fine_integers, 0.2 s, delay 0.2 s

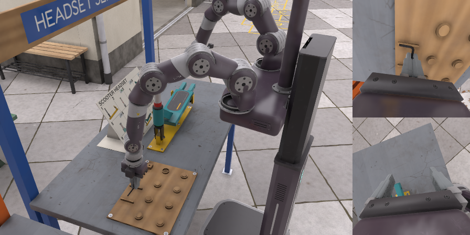R 451 -374 212, 1 -54 -84, -100 -2 0, 94. L 376 428 48, 3 2 -100, -99 -12 -4, 5. Base. Camera -263 1145 1008, 43 -71 -55, -86 -51 -1
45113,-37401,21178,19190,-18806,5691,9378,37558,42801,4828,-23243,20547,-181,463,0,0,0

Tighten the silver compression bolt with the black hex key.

45095,-37479,21158,19209,-18827,5684,9378,39465,36981,11968,-15610,23434,-468,0,-22,2,0
